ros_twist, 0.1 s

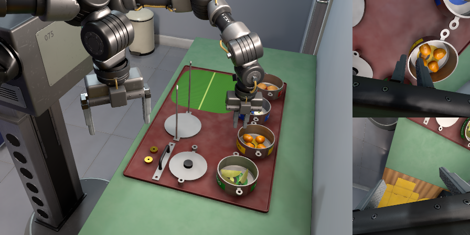R 445 -232 362, 0 0 -100, 75 66 0, 110. L 634 183 95, 0 0 -100, 93 36 0, 21. Base. Camera 790 -717 867, -30 70 -64, 92 40 1

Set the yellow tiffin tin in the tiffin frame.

right_twist: {linear: {x: -0.007, y: -0.025, z: 0.001}, angular: {x: 0.00, y: 0.00, z: 0.00}}
right_gripper: {position: 0.110}
left_twist: {linear: {x: 0.014, y: -0.029, z: 0.005}, angular: {x: 0.00, y: 0.00, z: -0.07}}
left_gripper: {position: 0.021}
cmd_vel: {linear: {x: 0.000, y: 0.000}, angular: {z: 0.00}}
